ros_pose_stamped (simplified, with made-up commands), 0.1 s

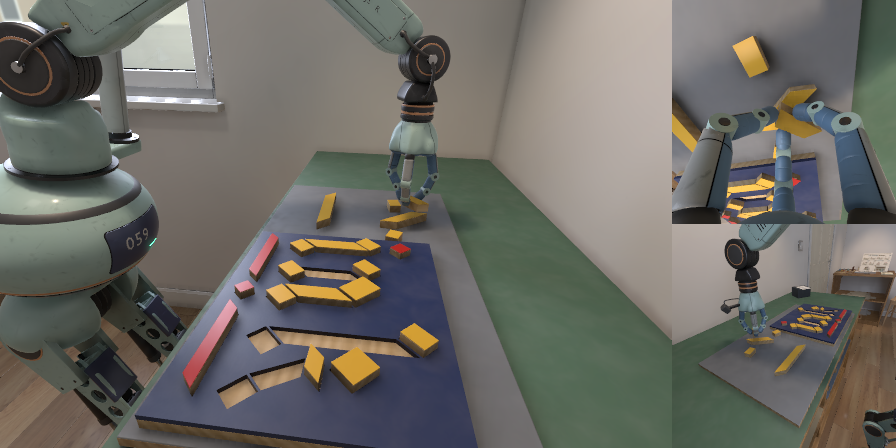R 580 127 70, 0 -1 -100, 74 -67 1, 20, tips 0 -15 146, 17 9 146, -17 9 147. Base. Camera 514 -565 324, -10 90 -43, 99 12 2
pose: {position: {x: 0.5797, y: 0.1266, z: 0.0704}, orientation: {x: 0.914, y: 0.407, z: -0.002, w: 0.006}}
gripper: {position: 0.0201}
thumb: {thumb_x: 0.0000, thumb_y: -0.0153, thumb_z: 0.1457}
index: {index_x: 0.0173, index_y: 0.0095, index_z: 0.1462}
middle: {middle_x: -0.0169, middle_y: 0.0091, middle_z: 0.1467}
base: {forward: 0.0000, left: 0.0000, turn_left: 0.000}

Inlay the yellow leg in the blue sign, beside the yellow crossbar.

pose: {position: {x: 0.5600, y: 0.0698, z: 0.0705}, orientation: {x: 0.879, y: 0.477, z: -0.009, w: 0.010}}
gripper: {position: 0.0049}
thumb: {thumb_x: 0.0000, thumb_y: -0.0139, thumb_z: 0.1450}
index: {index_x: 0.0112, index_y: 0.0083, index_z: 0.1441}
middle: {middle_x: -0.0101, middle_y: 0.0077, middle_z: 0.1445}
